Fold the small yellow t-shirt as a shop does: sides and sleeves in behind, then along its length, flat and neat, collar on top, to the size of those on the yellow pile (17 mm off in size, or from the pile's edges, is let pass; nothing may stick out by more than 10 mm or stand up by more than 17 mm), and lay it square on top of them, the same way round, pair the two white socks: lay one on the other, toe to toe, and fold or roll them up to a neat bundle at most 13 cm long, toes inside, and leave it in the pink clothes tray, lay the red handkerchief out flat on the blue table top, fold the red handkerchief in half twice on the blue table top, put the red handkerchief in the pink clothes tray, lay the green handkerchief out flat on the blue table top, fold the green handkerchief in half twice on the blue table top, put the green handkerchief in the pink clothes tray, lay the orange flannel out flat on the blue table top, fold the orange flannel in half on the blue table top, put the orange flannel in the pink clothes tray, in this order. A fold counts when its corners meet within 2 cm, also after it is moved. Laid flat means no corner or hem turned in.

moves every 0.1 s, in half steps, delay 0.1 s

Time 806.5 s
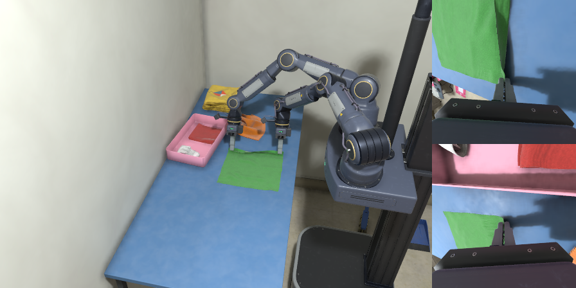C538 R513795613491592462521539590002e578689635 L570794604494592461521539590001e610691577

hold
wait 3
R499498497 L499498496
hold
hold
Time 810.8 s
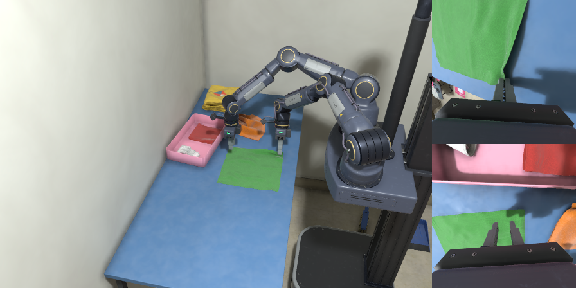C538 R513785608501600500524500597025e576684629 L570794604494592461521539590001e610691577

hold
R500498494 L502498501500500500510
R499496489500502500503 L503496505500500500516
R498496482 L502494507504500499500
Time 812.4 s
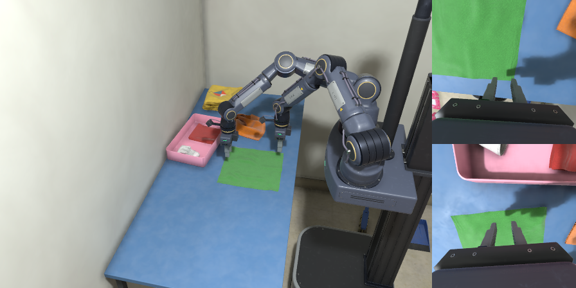C538 R508784592501600500525499597032e571685617 L569785601502600496525503597029e603665568

R498496487 L499492491505500497500
R501498492 L502496494503500499500
R502498494 L501498496
hold
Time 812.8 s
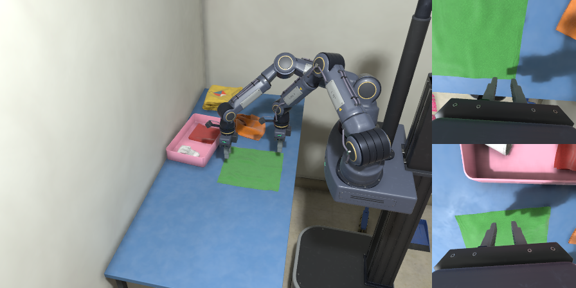C538 R508783590501600500526499597032e570685616 L569784600503600499525500597029e601663567

hold
R500498494 L498496487
R498498487 L494494473500500500503
R494496475 L492494455
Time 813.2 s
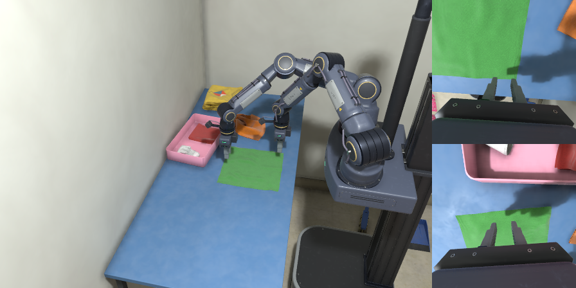C538 R507783589501600500525500597032e570685615 L568784598503600499525500597029e600661566

R492496468500500500503 L490494442
R492496461 L487492432
R490498461 L486492430
R489498458 L486496428
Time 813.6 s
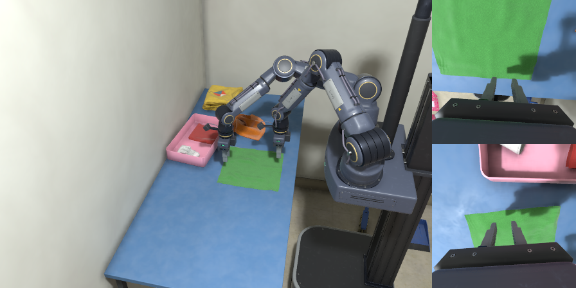C538 R505783582501600500525500597035e568687610 L566782585503600499525500597032e595656560

R491498459 L484498427500500500503
R490498461 L486498430
R490500461 L486498430
R491500459 L486502428
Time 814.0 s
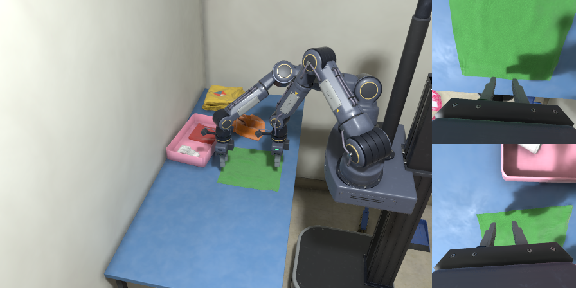C538 R502783572501600500526500597035e566690603 L562782567503600499525500597035e587651553

R491504459 L486504428
R489506458 L486508430
R490510461 L486510430
R491510463 L486512434
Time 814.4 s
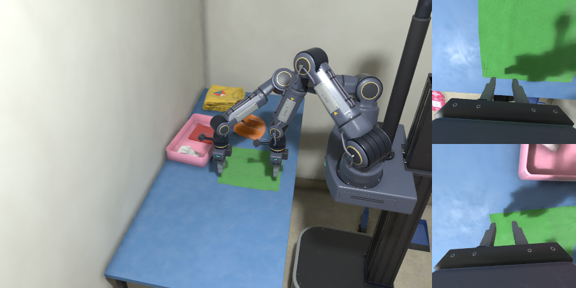C538 R500785565501600500525499597035e565694594 L559784554503600499525500597035e577650545

R491510465 L488514441
R494508473 L491512453
R496506480 L494508466
R499502491 L499502485
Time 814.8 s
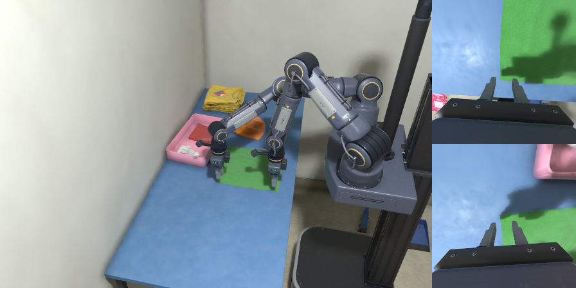C538 R498787559501600500526499597035e565699588 L556787544503600499525500597035e570651539

L501500496
hold
hold
hold
hold
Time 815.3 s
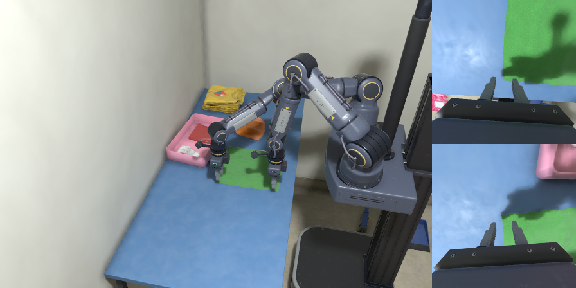C538 R498787558501600500525500597035e565700587 L556787543503600499525500597035e570651539

R503498503 L501500503
hold
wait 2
R502504501 L504502501500500500497
R504508501500500500493 L505508504500500500492
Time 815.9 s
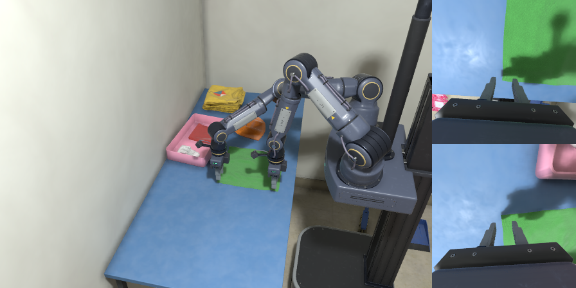C538 R498787559501600500525500597035e565700588 L556787544503600499525500597035e570652539

R506516502500498500500 L505516504
R505520504 L505520504500498500500
R503524503 L506524502
R502522501 L506522502
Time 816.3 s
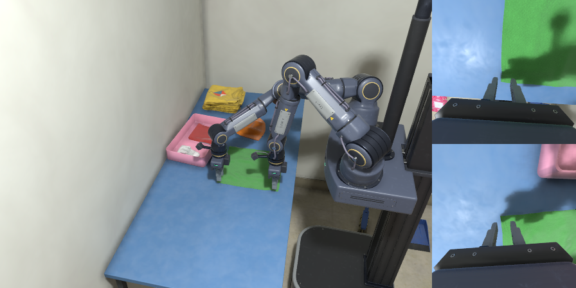C538 R498791559501600500525500597028e565703587 L557791545503600499524500597027e568656541

R502518501 L504518501
R504512501 L502512501
hold
hold
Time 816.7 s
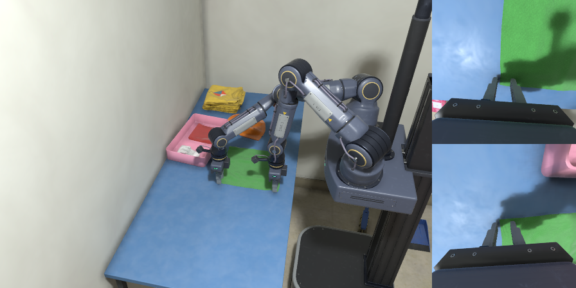C538 R498795559501600500525500597028e565705586 L557794545503600499524500597027e566658542

L502500501
R503498499
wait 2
R502500501
R502502501 L503502499
L503504499
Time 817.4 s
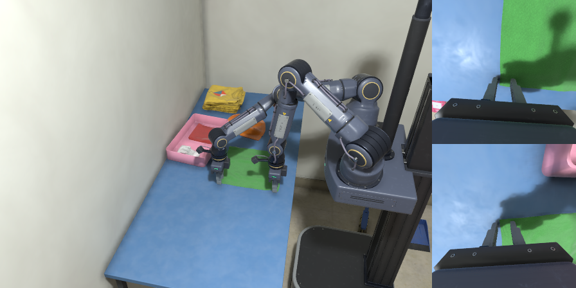C538 R498795559501600500525500597028e565706586 L557795545503600499524500597027e566659542

R503502499 L502506501
R502502501 L502504501
R504504501 L502504501
L500506500
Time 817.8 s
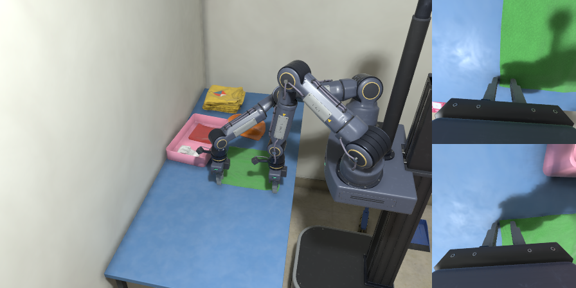C538 R498796559501600500525500597028e565706586 L557796545503600499524500597027e566659542

R503502499
R502502501 L503504499
R502504501
hold
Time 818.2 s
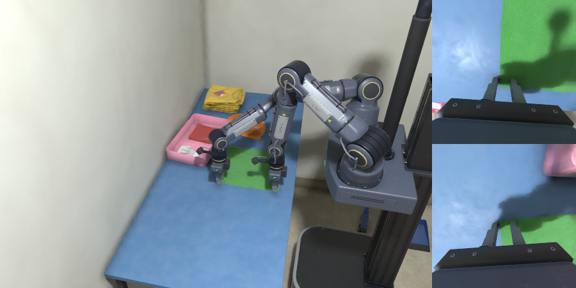C538 R498796559501600500525499597028e565707586 L557796545503600499524500597027e565659542

hold
R504504499498500499497 L502504501498500499497
R504504501
L502504501500500500495
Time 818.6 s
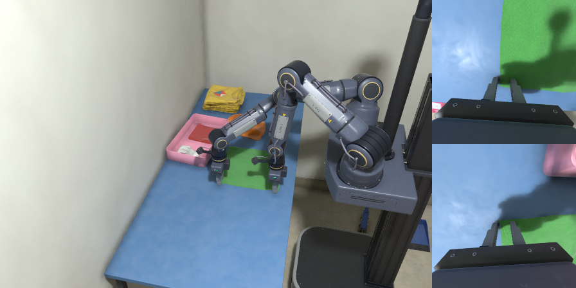C538 R498796559501600500525500597026e565707586 L557796545503600499524500597027e565659542

R503504503500500500496 L501504503
R505504504500500500495 L503504503
R505504504 L503504503497500501497
R505504504500500500496 L503504503500500500494
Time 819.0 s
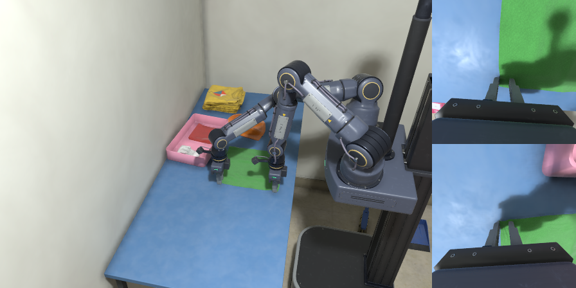C538 R498796560501600500525500597020e565706586 L557796546503600499524500597019e566659542

R504506506 L503504503500500500500
R503504503500500500497 L504504501500500500497
R504504506 L503504503
R505504504500500500497 L503504503498500499497
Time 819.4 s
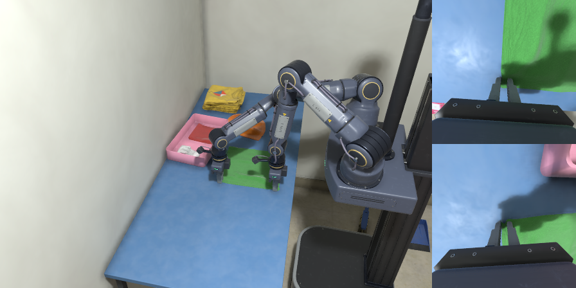C538 R499796561501600500525499597013e565706587 L558796546503600500524499597013e566659542

R505506504
R505504504500500500495 L503504503500500500495
R504504506500500500495 L503504503501500498495
L503504503
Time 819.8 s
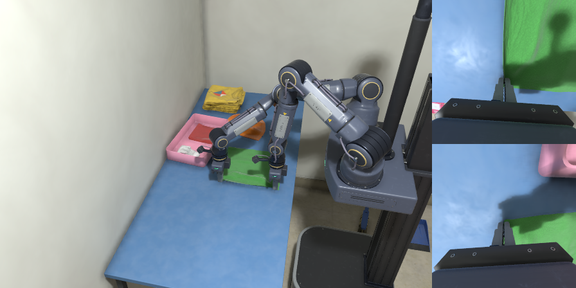C538 R499796561500600500525500597002e565705588 L558796547503600500524500597002e566659543

R505506504 L503504503500502500500
hold
hold
R504504501
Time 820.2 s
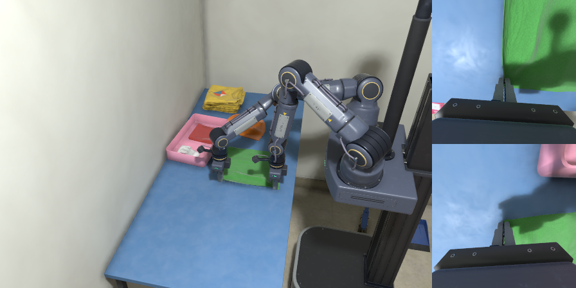C538 R499796562500600500525500597002e565705588 L558796547503600500524500597002e567660543

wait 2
R504502501 L503502499
R503498503 L504498501
R503494503 L504494501
R503488503 L504488501
R504482501 L502484501
R504480501 L501484503
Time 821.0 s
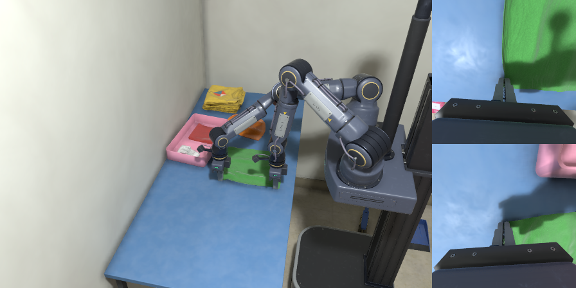C538 R499795562501600500525499597002e565703590 L558794548503600500524500597002e568658543

R503482503 L503484503
R503484503 L503486503
R504488501 L502488501
R502492501500498500500 L502492501
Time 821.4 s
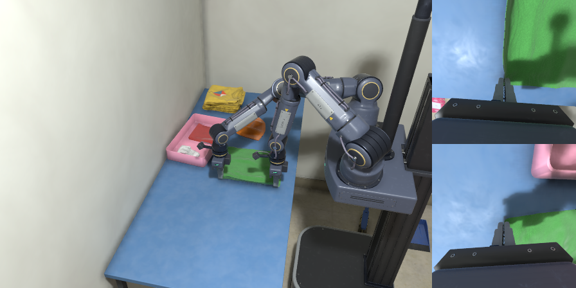C538 R499791563500600500525499597002e565700591 L558791548503600500525500597002e570655543

R502496501 L502496501
hold
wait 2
R502496501 L502498501
R503490503 L501492503498500499500
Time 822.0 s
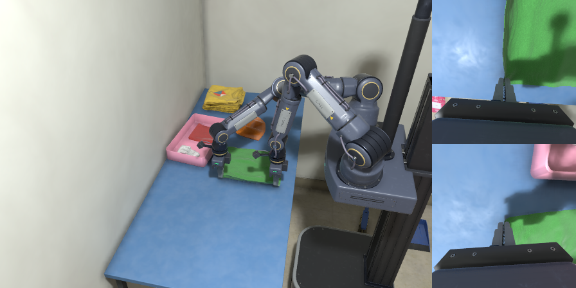C538 R499790563501600500524499597002e565699591 L558790548503600500525500597002e570655543

R504482506497500501500 L502486507496500501500
R506474513495502503500 L504478514495500503500
R506468519493502502500 L506470519495500503500
R507466523491500501500 L507468523493500502500
